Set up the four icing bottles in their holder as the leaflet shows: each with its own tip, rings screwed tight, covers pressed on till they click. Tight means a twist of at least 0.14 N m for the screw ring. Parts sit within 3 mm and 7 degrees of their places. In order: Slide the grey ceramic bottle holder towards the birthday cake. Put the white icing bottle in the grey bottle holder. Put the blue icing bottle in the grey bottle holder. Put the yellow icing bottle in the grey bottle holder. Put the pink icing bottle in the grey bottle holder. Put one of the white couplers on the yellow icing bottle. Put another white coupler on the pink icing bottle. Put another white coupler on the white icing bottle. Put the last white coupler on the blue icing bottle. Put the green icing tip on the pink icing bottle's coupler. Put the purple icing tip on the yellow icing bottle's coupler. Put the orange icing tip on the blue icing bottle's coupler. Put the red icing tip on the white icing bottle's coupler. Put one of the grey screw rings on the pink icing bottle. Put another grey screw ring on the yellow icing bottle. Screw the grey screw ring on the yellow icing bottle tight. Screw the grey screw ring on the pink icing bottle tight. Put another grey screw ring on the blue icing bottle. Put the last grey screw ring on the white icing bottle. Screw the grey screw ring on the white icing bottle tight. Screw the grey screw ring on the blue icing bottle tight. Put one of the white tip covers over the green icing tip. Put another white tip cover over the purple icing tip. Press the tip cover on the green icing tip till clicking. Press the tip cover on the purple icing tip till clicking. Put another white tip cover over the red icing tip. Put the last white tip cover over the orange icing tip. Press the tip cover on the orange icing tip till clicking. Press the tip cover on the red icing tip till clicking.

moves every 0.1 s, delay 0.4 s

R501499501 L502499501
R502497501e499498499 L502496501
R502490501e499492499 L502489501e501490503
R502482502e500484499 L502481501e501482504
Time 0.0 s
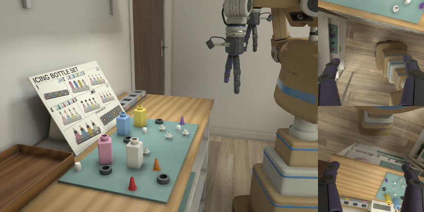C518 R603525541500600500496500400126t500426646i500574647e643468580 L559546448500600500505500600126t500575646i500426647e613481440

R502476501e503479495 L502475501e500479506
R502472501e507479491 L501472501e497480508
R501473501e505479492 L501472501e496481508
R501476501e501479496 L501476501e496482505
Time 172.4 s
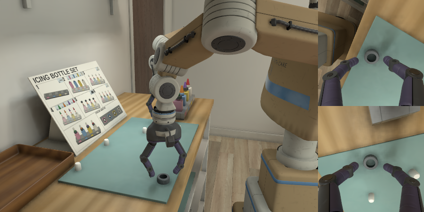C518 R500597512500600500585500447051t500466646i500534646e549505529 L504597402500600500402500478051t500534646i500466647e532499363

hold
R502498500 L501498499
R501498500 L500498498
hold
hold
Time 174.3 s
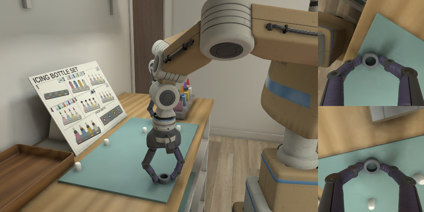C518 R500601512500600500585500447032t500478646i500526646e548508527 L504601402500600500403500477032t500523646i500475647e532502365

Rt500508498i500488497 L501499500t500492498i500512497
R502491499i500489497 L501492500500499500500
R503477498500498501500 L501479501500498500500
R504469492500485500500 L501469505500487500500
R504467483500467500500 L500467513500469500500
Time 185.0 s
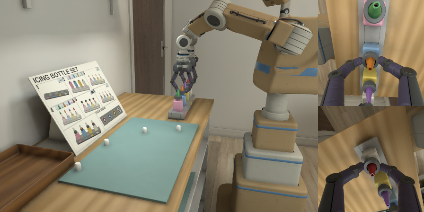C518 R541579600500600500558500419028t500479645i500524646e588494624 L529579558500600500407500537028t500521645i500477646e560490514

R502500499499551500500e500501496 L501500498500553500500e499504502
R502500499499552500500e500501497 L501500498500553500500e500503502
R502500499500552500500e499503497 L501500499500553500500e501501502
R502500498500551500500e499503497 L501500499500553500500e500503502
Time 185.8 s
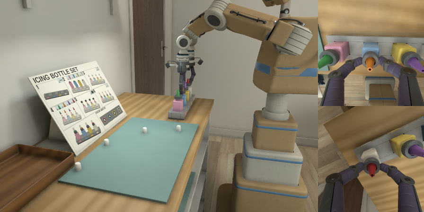C518 R541579600500600500419500441028t500479645i500524646e588494624 L529579558500600500541500591028t500521645i500477646e561490515

hold
hold
R502499500500500500500
hold
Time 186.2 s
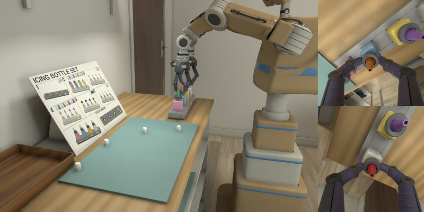C518 R541579600500600500401500485028t500479645i500524646e588494624 L529579558500600500578500562028t500521645i500477646e561489515

hold
hold
hold
hold
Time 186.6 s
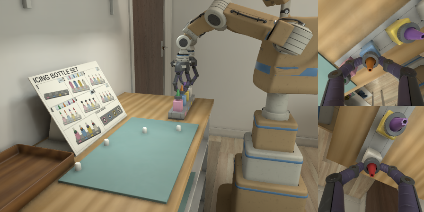C518 R541579600500600500401500485028t500479645i500524646e588494624 L529579558500600500578500562028t500521645i500477646e561489515

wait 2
Rt500518493i500474489 Lt500482493i500527489
R502499500500498500500t500509497i500487496 L501499499500498500500t500491497i500514496
R502500500500495500500t500499500i500500501 L501499499500495500500t500501500i500500501
R501500500500490500500t500497500i500502500 L502500499500489501500t500502500i500498500
R501499499500482500500t500497500i500503500 L502500499500481501500t500503500i500496500
R502499499500468501500t500498500 L501499499500466500500
R502499500500454501500i500501500 L501498500501453500500t500502500
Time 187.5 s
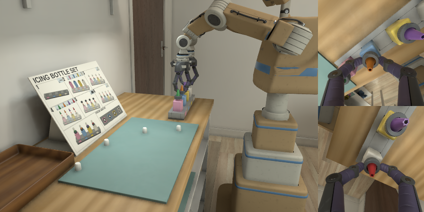C518 R541579600500600500402500481030t500478645i500525646e588494624 L529579558500600500576500564030t500523646i500477647e561489515

R501498501500449500500i500499500 L502499500500448500500
R502498500500447499500t500498500i500499500 L501499499500447500500t500502500
R502499500500447500500 L502499499500446500500
R502499499500448500500t500498500i500501500 L502499498500447500500e500506504
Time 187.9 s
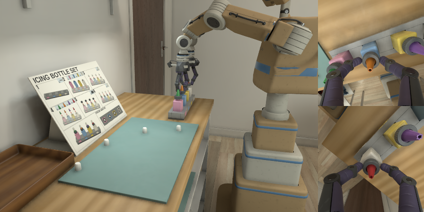C518 R541579600500600500421500439036t500475646i500527646e589492624 L529579558500600500538500592036t500526646i500473647e560492514

R502498499500448500500e500500496 L502499499500448500500e501501503
R501498500500449500500 L502499499500448500500e501502503
R501499500500449500500e499503499 L501498499500447500500e501502504
R502499500500447500500e498505500 L502498499500446500500e501501504
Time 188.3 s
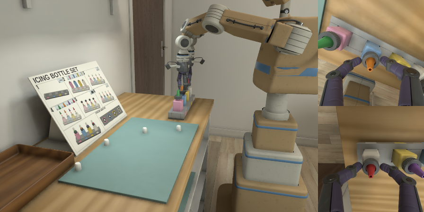C518 R541579600500600500489500401037t500473646i500527646e590488622 L529580558500600500459500591039t500528646i500473647e558495514

R502499500500448500500t500499500e499504499 L502499499500448500500e501501504
R502499500500447500500e499504498 L502499499500446500500e501502503
R501499500500447500500 L502499499500446500500e501503504
R501499500500447500500e499501497 L502499499500446500500e502502504
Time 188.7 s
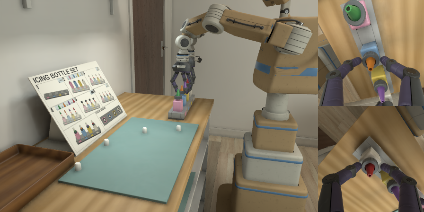C518 R541579600500600500570500428038t500472646i500527646e590488622 L529579558500600500403500525039t500528646i500473647e558495514

R502498500500447500500e499504499 L502499499500446500500e501501503
R502499500500448500500e499504500 L502499499500447500500e501502503
R501499499500447500500e499503499 L501498499500446500500
R501499499500448500500 L502499499500447500500e501502503
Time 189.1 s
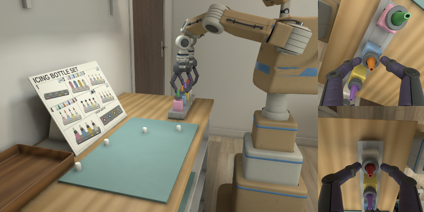C518 R541579600500600500600500491039t500472646i500527646e590488622 L529579558500600500411500455039t500528646i500473647e559495514

R502499500500448500500e499502498 L502500499500447500500e502500503
R502498500500447501500e499503501 L502499499500446500500e501501503
R501498501500447501500e499503500 L502498499500446500500e500502502
R502499500500447500500e499503498 L502499499500446500500e500502502
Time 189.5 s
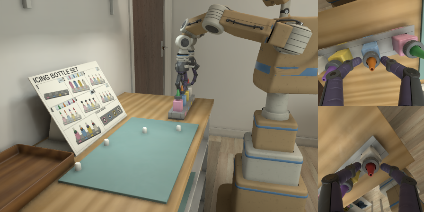C518 R541580600501600500570499571039t500472646i500527646e590488621 L529580558500600500480500402039t500528646i500473647e558495514

R502499499500446500500e499503498 L502499499500446500500e500502502
R502499499500451500500 L502498499500451500500e501502503
R502499500500471500500 L501498499500470500500
R502498501500489500500 L501499499500488501500
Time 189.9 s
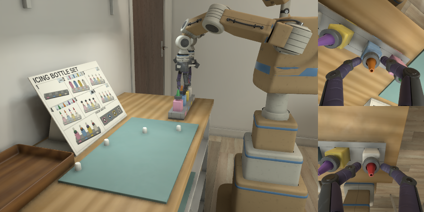C518 R541579600500600500508500600039t500472646i500527646e590488622 L529580558500600500549500413039t500528646i500473647e559495514

R501498500
L502499499
hold
hold
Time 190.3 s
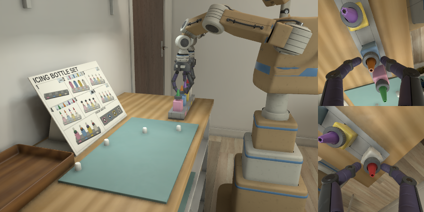C518 R541579600500600500461500592039t500472646i500527646e590487622 L529579558500600500584500446039t500528646i500473647e559495514

hold
L502498500
hold
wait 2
R502499499500502500500t500504500i500496500 L502499499500502500500t500496500i500505500
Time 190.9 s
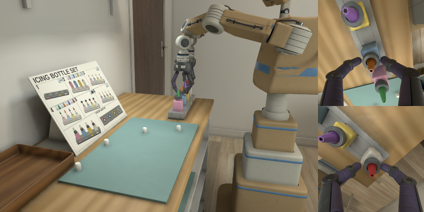C518 R541579600500600500461500592039t500472646i500527646e590487622 L529579558500600500584500445039t500528646i500473647e559495514

R502499499500505500500 L502499499500505500500
R501499500500508500500t500504500i500496500 L502499499500508500500t500496500i500505500
R501499500500513500500t500504500i500502500 L502499499500513500500t500501500i500502500
R502499500500529500500t500504500 L501499499500529500500t500494498i500511496
R502499500500545500500t500504500 L501499499500545500500t500486495i500521492
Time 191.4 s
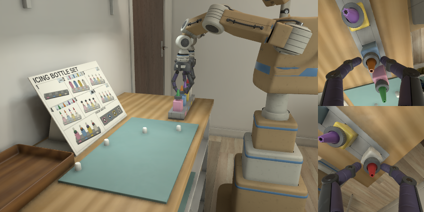C518 R541579600500600500463500593036t500474646i500526646e590488622 L529579558500600500583500444034t500526646i500475647e559495514

R502499500500552500500t500502499i500495499 L502499500500553500500t500480493i500528488e505490503
R502499500500553500500t500508497i500484496 L502498500500554500500
R502499500500555500500t500515494i500474491 L502498499500555500500t500481493e502496501
R501499500501554500500t500518493i500474490 L502498499500554499500e500502501
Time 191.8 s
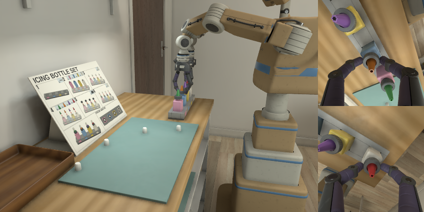C518 R541579600500600500497500600033t500478646i500527646e589490623 L529580558500600500559500419030t500524645i500478646e559493514

R501499500501554500500t500519492i500475490e498506496 L501498499500553499500
R502499500500554500500i500475490e500501496 L501499499500554500500e500502502
R503499501500554500500e500501497 L502498500500555501500e499504502
R503499501500555500500e499501497 L502498500500555500500e499506502
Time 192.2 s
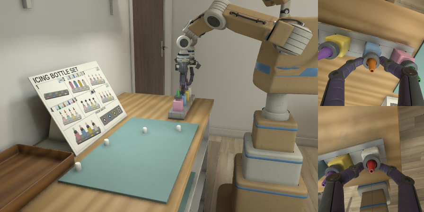C518 R541579600500600499570501571025t500480645i500522645e588495624 L529580558500600500482500402028t500523645i500479646e560490515

R503499501500554500500e499502497 L502498500500554500500
R503499501500555500500e499501497 L502499499500555500500e500503501
R504499501500554500500e499502497 L502498500500555500500
R503499501500555499500e499503497 L502498500500555500500e501503503
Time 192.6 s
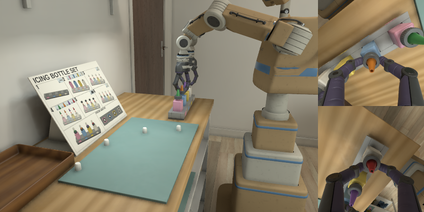C518 R541580599500600500600500499025t500480645i500521645e588494624 L529580558500600500416500446028t500523645i500479646e560490515

R503500500499555499500e499503496 L502499499500554500500e499505502
R504500499500555500500e499502497 L502499499500555500500e500504502
R505500498500554500500e499503497 L502498499500555501500e500502502
R505499497499553499500e499504497 L502498499500554500500e500503503
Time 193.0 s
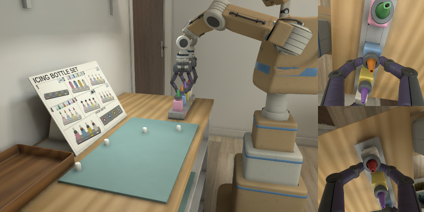C518 R541579600499600500567501426025t500480645i500521645e588494624 L529580558500600500403500525028t500523645i500479646e561490515

R504499496499554500500e499503496 L501499499500554500500e500504503
R504500496500554500500e499503496 L501499499500554500500
R504500496499554500500e499502496 L502499499500555500500e500503502
R504499496499554500500e499502496 L502499499501555500500
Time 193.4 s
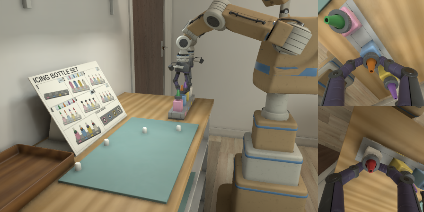C518 R540580601499600500491500400025t500479645i500520645e588494624 L529580558500600500453500588028t500523645i500479646e560490515

R504499496499553500500e499503495 L502499498501554500500e499503501
R503499496499549500500e499503495 L502498498500550500500e499504501
R502499496499530500500e499502496 L501499499500531500500
R501499496499510500500 L501499499
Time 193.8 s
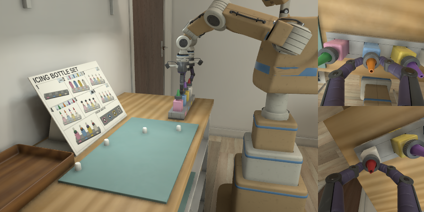C518 R541580601499600500415500447025t500479645i500521645e588494625 L529580559500600500542500591028t500523645i500479646e561490515

hold
hold
R501499496
hold
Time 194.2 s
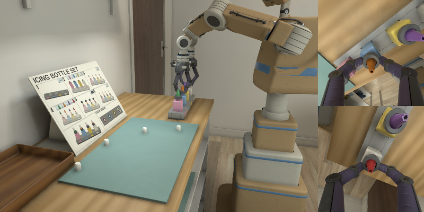C518 R541580601500600500400500492025t500479645i500521645e588494625 L529580559500600500579500561028t500523645i500479646e561490515

hold
L501498498
hold
hold
R502499499500500500500
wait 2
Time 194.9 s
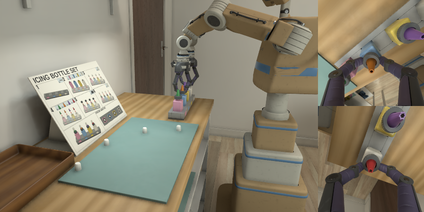C518 R541580601500600500400500492025t500479645i500521645e588494625 L529580558500600500579500561028t500523645i500479646e561490515

hold
R502499500500500500500
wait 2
R502498499
Rt500519493i500478492 Li500525490
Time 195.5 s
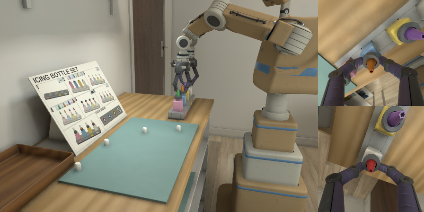C518 R541580601500600500400500493025t500479645i500521645e588494625 L529580558500600500579500561028t500523645i500479646e561490515

R502499498500498500500t500509497i500489497 L501499499500499500500t500491497i500513496
R501499496500496500500t500499500i500499500 L501499499500497500500t500501500i500500501
R501499495500491500500t500497500i500502500 L502498499500492500500t500502500i500498500
R501500496500485500500t500496500i500504500 L502498499500486500500t500503500i500497499
R502499498500473500500 L502499499500473500500
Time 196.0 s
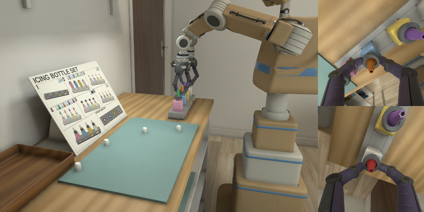C518 R541580601500600500400500492025t500479645i500521646e588494625 L529580558500600500579500562028t500523645i500478646e561490515

R502499499500458500500 L502499499500458500500
R502499500500450500500 L502499499500450500500
R502498500500447500500 L502499499500447500500i500499500
R502498501500446500500t500499500 L501499499500446500500
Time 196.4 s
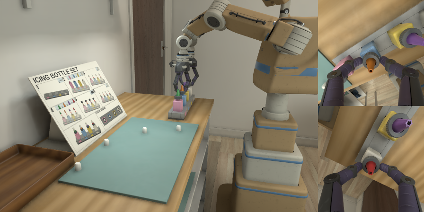C518 R541580600500600500408500460034t500475645i500525646e588493624 L529580558500600500555500584035t500527645i500475646e560491515

R501499500500447500500 L502499499500447500500i500499501e500505503
R501499500500446500500e500500497 L502499499500446500500t500501501i500499501
R502498500500447500500e498504498 L502499499499447500500i500499501e501502502
R502499500500446500500e499504498 L502500499499445500500e501500504
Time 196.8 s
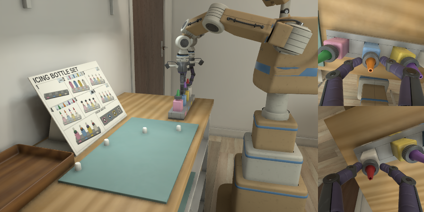C518 R541580600500600500465500406035t500474645i500526646e589490623 L529580558500600500478500598036t500527645i500474646e558496514

R502499499500447500500e499503497 L502499499500446500500e501500503
R502499500500446500500e499503497 L502498499500446500500e500502502
R501498500500447500500e499503497 L501498499500447500500e501501503
R501498500500446500500e499503498 L502499499500446500500
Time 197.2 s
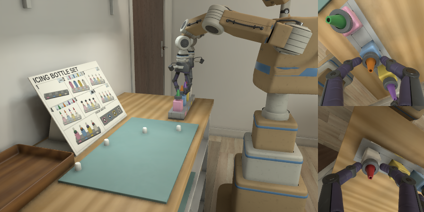C518 R541580600500600500544500410036t500473646i500526646e590489622 L529580558500600500414500551039t500528646i500473647e559496514

R502499499500446500500 L502499499500446500500e501503504
R502499499500446500500e499501498 L502499499500446500500e503500504
R502498500500446501500e499504499 L502498499500446500500e501500504
R501499501500446501500e499504500 L502499499500446500500e500502503
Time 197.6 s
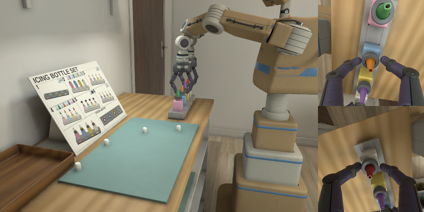C518 R541580600500600500592500460036t500473646i500526646e589489622 L529580558500600500402500483039t500528646i500473647e558496514

R501499500500446500500e499503498 L502499499500446500500e500503503
R502499499500447500500t500499500i500501500e499503498 L502499499500446500500e501502503
R502499499500447500500e499502498 L502499499500446500500e502501503
R502498500500446500500i500502501e499502498 L502498499500446500500
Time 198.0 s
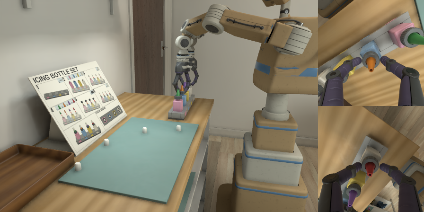C518 R541580600500600500592500540036t500473646i500526646e590489622 L529580558500600500445500416039t500528646i500473647e559495514

R501498500500446500500e499502498 L501498499500446500500e500503502
R501499500500446500500e499503498 L501500498500446500500e501500502
R502499500500447500500 L502499499500447500500
R502499500500460500500 L502498500500460500500e501501502
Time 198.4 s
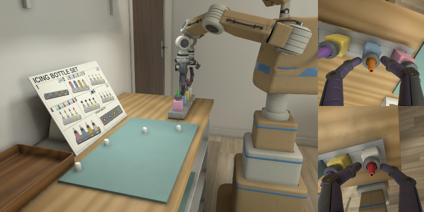C518 R541580600500600500535500594038t500472646i500527646e590489622 L529580558500600500523500403039t500528646i500473647e559496514

R501498500500482500500 L502499499500481500500
hold
R502499500
hold
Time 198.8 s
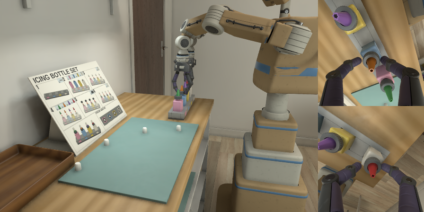C518 R541580600500600500461500592039t500472646i500528647e590487621 L529580558500600500584500445039t500528646i500473647e559496514

hold
hold
hold
hold
hold
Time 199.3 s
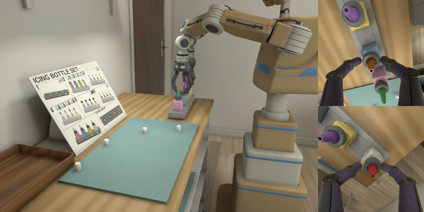C518 R541580600500600500460500592039t500472646i500528647e590487621 L529580558500600500584500446039t500528646i500473647e559495514

R501499500500502500500t500504501i500494500 L502499500500502501500t500494500i500505500
R501499500500504500500 L502499500500504501500
R502498499500507501500t500504500i500494499 L502498499500508500500t500494500i500506500
R502498499500513501500t500506500i500501500 L502498499500513500500t500496499i500505499
R502499500500529500500t500504499i500494499 L502499499500529500500t500489496i500516494
R501499500500545500500t500511496i500482494 L502499499500546500500t500482493i500526489
R501499500500553500500t500516493i500470488 L501499499500553500500t500480492i500529488
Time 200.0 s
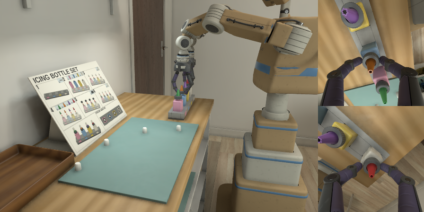C518 R541580600500600500466500594032t500476646i500524647e590488621 L529580558500600500581500441032t500524647i500475647e559495514

R502499500500554500500t500518492i500469486 L501498499500554500500t500480492i500529488
R502499500500554500500t500519493 L502498499500554500500
R502498500500553500500i500470487 L502498499500554500500e501501503
R502498500500554500500e498506497 L502499499500554500500
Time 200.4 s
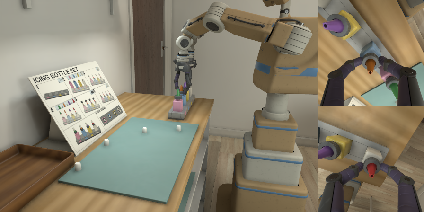C518 R541580600500600500525500597028t500478646i500523647e589491623 L529580558500600500533500406028t500522646i500477646e560492514

R502499500500555500500 L501499499500555500500e500503502
R502499499501554500500e499502495 L502498500500555500500e500505503
R502499500500555500500e500500494 L501499500500555500500e499505503
R503498500500554500500 L502499499500555500500
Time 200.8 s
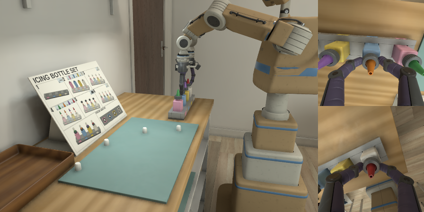C518 R541580600500600499582501557028t500478646i500522646e588495625 L529580558500600500463500407028t500522646i500478646e561490515

R503498500500554500500e499502496 L502499499500555500500e500502502
R503499500500553499500e500499495 L502499500500554500500
R502499499500554499500e500500495 L501499499500554500500e500503502
R502498499500554500500e499502497 L502498499500554500500e500505503
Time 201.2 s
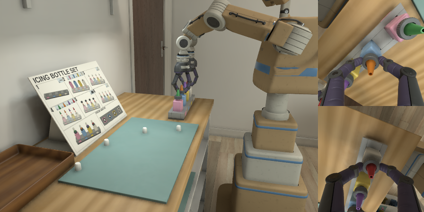C518 R541580600499600500598501479028t500478646i500522646e588495625 L529580558500600500407500464028t500522646i500478646e561490515

R502499499500555500500e499503498 L502499499500555500500e500504502
R502499500499553500500e499503498 L502499499500554501500e500503502
R502498500499554500500e499502498 L502499499500554500500e500503502
R502499499500554500500e499502498 L501499500500554500500e501502502
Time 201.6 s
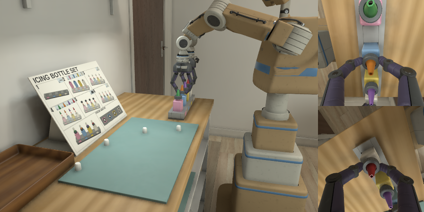C518 R541580600500600500542500409028t500478646i500522646e588494624 L529580558500600500416500554028t500522646i500478646e561490515

R502499499500553500500e499503497 L501499500500554500500e500503502
R502498499500554500500e499502498 L502499499500555500500e500503501
R501499500500554500500e500502498 L502499499500554500500e499503501
R501499500500555500500e500501498 L502498499500555500500
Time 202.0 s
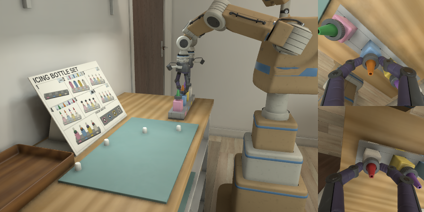C518 R541580600500600500464500407027t500478646i500522646e588495624 L529580558500600500481500598028t500522646i500478646e561490515

R502499500500551501500 L501498499500551500500
R502499499500532501500 L501498499500532500500
R502499500499511500500 L502498499501511500500
hold
